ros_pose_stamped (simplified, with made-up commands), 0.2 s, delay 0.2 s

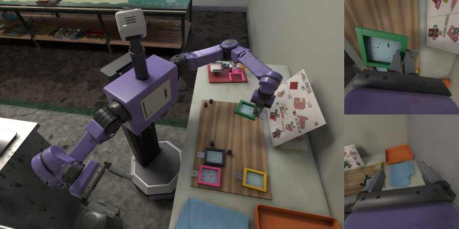R 400 -414 431, 87 34 -36, 37 -93 3, 94. L 526 316 203, 1 0 -100, 99 15 0, 12. Base. Camera 645 -428 986, -45 45 -77, 76 65 -5
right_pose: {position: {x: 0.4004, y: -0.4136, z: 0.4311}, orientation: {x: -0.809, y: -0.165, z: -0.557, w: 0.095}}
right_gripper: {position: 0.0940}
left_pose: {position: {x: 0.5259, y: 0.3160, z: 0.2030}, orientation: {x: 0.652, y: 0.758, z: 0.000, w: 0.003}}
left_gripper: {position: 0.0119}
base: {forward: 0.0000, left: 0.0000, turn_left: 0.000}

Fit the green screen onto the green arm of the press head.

right_pose: {position: {x: 0.4001, y: -0.4139, z: 0.4311}, orientation: {x: -0.809, y: -0.165, z: -0.557, w: 0.094}}
left_pose: {position: {x: 0.4564, y: 0.4032, z: 0.2316}, orientation: {x: 0.720, y: 0.693, z: 0.000, w: -0.001}}
left_gripper: {position: 0.0000}
